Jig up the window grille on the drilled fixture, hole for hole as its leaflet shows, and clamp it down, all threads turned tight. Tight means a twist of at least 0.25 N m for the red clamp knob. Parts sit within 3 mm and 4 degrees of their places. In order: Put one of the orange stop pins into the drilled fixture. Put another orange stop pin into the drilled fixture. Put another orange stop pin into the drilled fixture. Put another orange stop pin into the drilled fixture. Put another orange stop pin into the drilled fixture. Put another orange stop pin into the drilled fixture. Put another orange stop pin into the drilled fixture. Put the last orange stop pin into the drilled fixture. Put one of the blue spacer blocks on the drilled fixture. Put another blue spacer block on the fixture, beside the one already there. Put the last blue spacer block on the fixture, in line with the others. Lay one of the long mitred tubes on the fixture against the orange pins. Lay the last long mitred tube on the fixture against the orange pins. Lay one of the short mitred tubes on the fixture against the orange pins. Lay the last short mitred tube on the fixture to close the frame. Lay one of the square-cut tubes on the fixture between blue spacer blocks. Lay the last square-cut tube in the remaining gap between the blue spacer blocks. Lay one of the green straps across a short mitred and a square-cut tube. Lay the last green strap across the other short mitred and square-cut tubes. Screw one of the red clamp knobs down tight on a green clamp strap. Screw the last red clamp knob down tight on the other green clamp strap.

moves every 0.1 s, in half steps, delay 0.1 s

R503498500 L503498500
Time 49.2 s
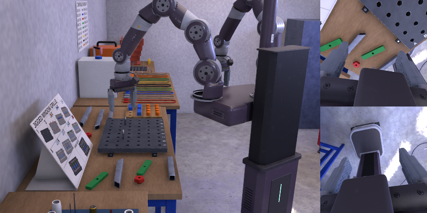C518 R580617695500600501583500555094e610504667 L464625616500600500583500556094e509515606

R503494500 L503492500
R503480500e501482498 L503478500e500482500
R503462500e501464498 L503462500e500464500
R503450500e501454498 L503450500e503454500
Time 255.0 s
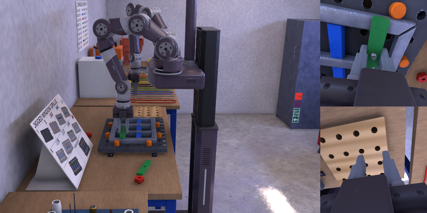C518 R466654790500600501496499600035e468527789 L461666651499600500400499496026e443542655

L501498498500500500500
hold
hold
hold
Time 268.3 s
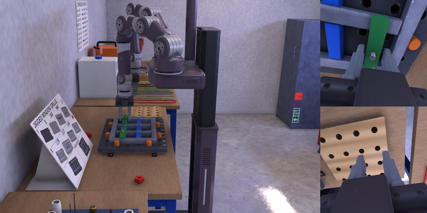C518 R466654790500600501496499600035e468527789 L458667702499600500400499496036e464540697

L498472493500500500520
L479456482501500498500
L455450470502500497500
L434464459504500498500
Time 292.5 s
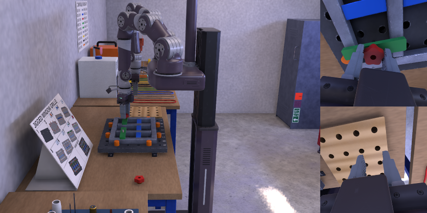C518 R466654790500600501496499600035e468527790 L458663701500600500450500414037e465536694

L502500497499520502500
hold
hold
L502500497499500502510
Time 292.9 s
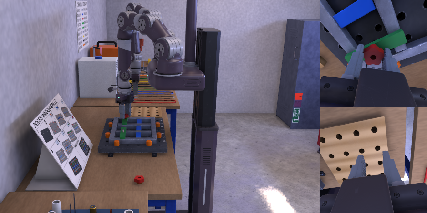C518 R466654790500600501496499600035e468527790 L458663701500600500442500419037e465536694

hold
hold
hold
L502500497500488500500
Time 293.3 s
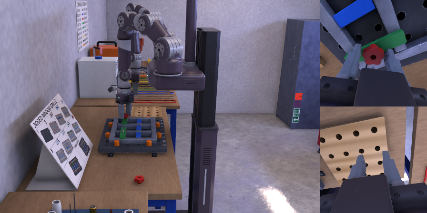C518 R466654790500600501496499600035e468527790 L458663701499600500442499419047e465536695

L502498497500450500500
L504498498500412500500
L504500498502394501500
L502500497502392501500
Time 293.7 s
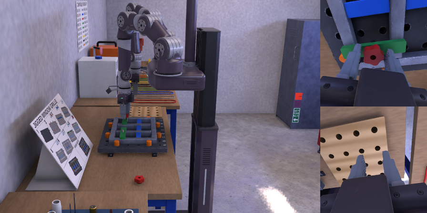C518 R466654790500600501496499600035e468527790 L458663701499600500493500400047e466536695

L502498497500392500500
L502498497500392500500
L501500498500392500500
L501500498502394501500
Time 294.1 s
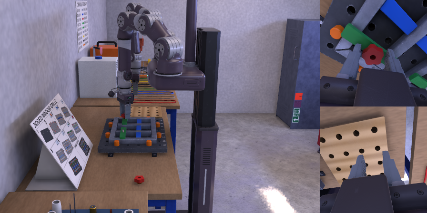C518 R466654790500600501496499600035e468527790 L458663701499600500560500420047e465536695

L504500498502394501500
L504498498500394500500
L502498497500392500500
L502500497500394500500
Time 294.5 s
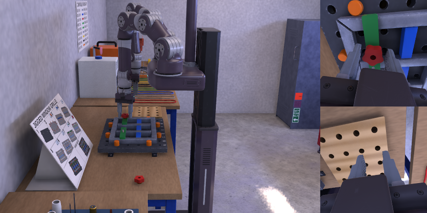C518 R466654790500600501496499600035e468527790 L458663701499600500599500488047e466536695

L502500497502394501500
L502498497502394501500
L502498497502394501500
L501498498500394500500
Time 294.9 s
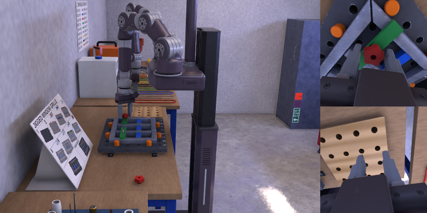C518 R466654790500600501496499600035e468527790 L458663701499600500577501563047e466537694

L501498498501394498500
L502500497503394500500
L502500497502392501500
L502498497500394500500
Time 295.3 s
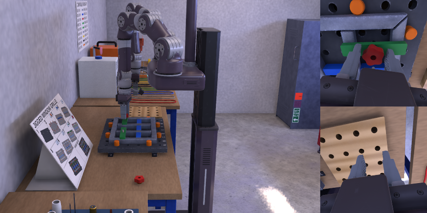C518 R466654790500600501496499600035e468527790 L458663701500600500498500600047e466537694

Re500500503 L504498498500392500500e512502491
Re499500504 L503498500502394501500e515504486
Re499502504 L501498498500394503500e514504488
L501498498499392502500
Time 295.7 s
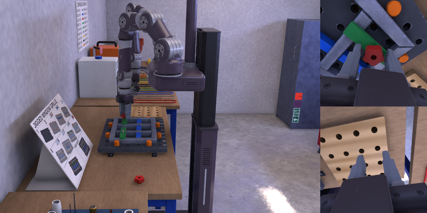C518 R466654790500600500496500600035e468527790 L458663701500600500434500575047e467537692

L501500498500392500500
L502500497500394500500
L501498498502394501500
L501498498502402501460
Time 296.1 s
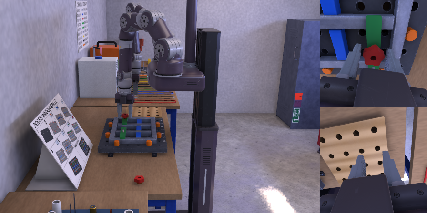C518 R466654790500600501496499600035e467527790 L458663701500600500400500504047e469537691

L501500498500442500460
L501502498500480500462
hold
L501502498500512500500
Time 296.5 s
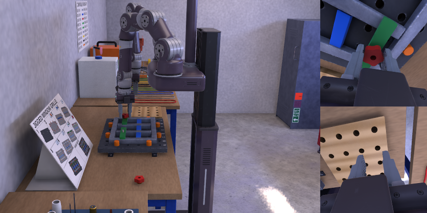C518 R466654790500600501496499600035e467527790 L458663701500600500405500467038e469537691

Re500500503 L501502498500550500500e505504496
L501502498500590500500
L501502498500608500500
L501502498500610500500
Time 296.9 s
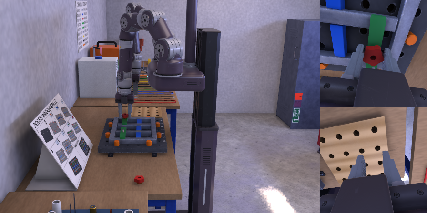C518 R466654790500600501496499600035e467527790 L458663701500600500401500511038e469538690

L501502498499610502500
L501500498499610502500
L503500500500612500500
L504500498498612499500
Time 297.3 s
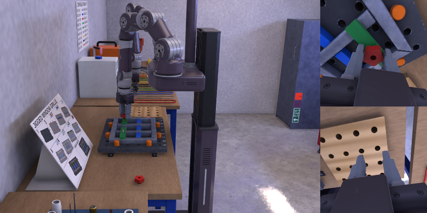C518 R466654790500600501496499600035e467527790 L458663701499600500439499579038e468537691

L504500498498610499500
L504500498498610499500
L504500498498610499500
L504500498497608500500
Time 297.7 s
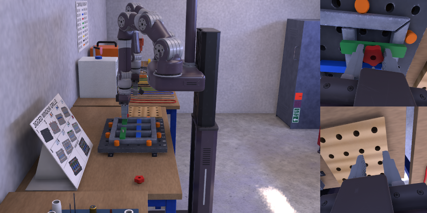C518 R466654790500600501496499600035e467527790 L458663701499600500516500599038e466537694

L502500497497610500500
L502500497497610500500
L502500497497608500500
L502500497497610500500
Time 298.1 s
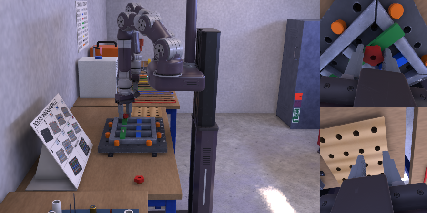C518 R466654790500600500496499600035e467527790 L458663701500600500583500556038e465537694

L502500497499608502500
L502500497499608502500
L502500497499606502500
L502500497499606502500
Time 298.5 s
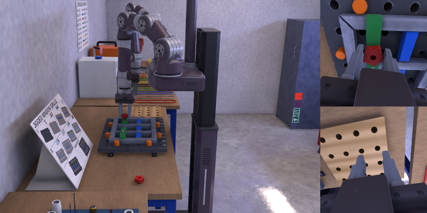C518 R466654790500600500496499600035e467527790 L458663701500600500595500469038e465537694

L502500497499606502500
L502500497499608502500
L502500497499608502500
L502500497499606502500
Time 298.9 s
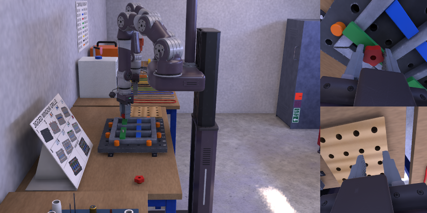C518 R466654790500600501496499600035e467527790 L458663701500600500552500415038e465537694

L502498497500608500500
L502498497500608500500
L502498497500608500500
L502498497500596500500
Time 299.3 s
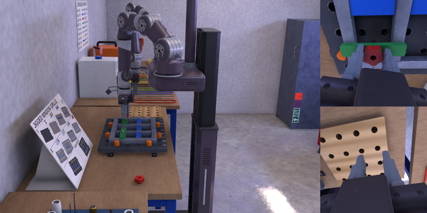C518 R466654790500600501496499600035e467527790 L458663701500600500475500403038e465537694

L502498497500558500500
L502498497500520500500
hold
hold
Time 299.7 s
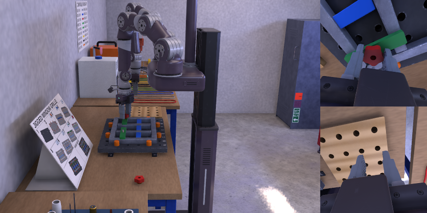C518 R466654790500600501496499600035e467527790 L458663701500600500442500419038e465537694

L502498497500498500510
L502498497500498500509
hold
hold
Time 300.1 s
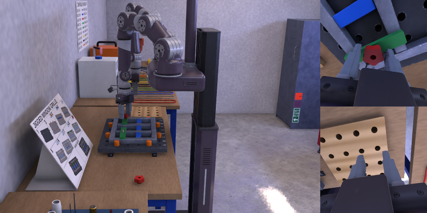C518 R466654790500600501496499600035e467527790 L458663701500600500442500418047e465537694

L502500497500490500500
L502500497500450500500
L501498498499408502500
L503498500499390502500
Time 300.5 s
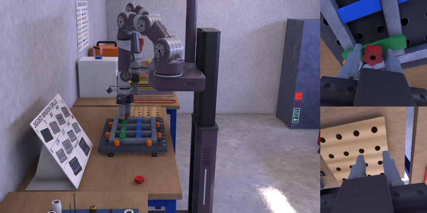C518 R466654790500600501496499600035e467527790 L458663701500600500464500407047e465537694

L504500498502388501500
L504500498502388501500
L502498497502388501500
L502498497500390500500
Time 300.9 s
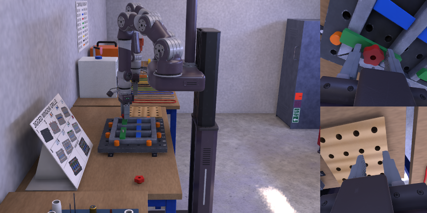C518 R466654790500600501496499600035e467527790 L458663701499600500546500411047e466537694

L501498498500390500500
L501500498500388500500
L502500497502390501500
L502500497502388501500
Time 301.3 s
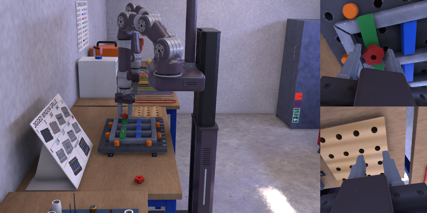C518 R466654790500600501496499600035e467527790 L458663701499600499597500475047e465537695

L502498497502390501500
L504498498500388500500
L503498500500390500500
L502500497503388500500
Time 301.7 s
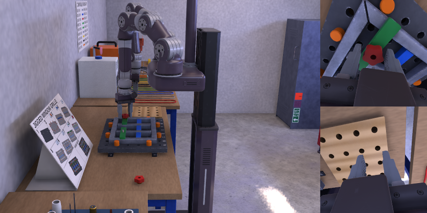C518 R466654790500600501496499600035e467527790 L458663701499600499578501563047e466537694

L502500497502388501500
L502498497502388501500
L502498497500390500500
L502498497500390500500
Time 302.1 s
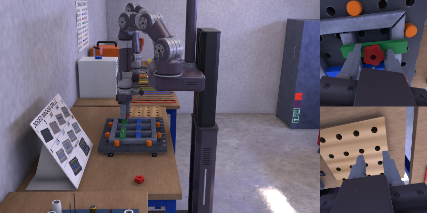C518 R466654790500600501496499600035e467527790 L458663701499600500515500599047e467537693

L501500498502390501500
L501500498502388501500
Re500500503 L502498497502388501500e509502492
L501498498502388501500
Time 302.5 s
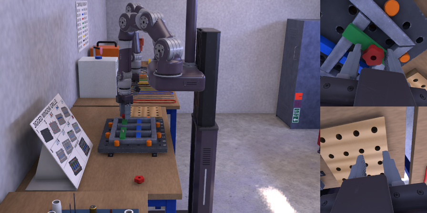C518 R466654790500600500496500600035e467527790 L458663701500600500429500571047e468537691

L503498500500398500460
L503500500500438500460
L501500498500480500461
L502502497500498500500
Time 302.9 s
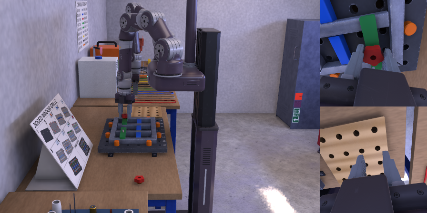C518 R466654790500600501496499600035e467527790 L458663701500600500404500530038e469538691

L502502497500510500500
L502502497500548500500
L502502497500588500500
L502502497500606500500
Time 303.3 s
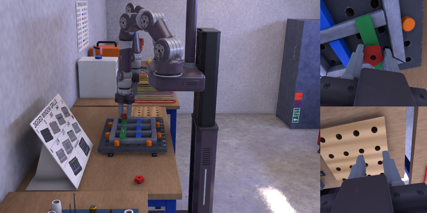C518 R466654790500600501496499600035e467527790 L458663701500600500413500550038e468538691

L502500497500608500500
L502500497499608502500
L502500497500608500500
L502500497498608499500
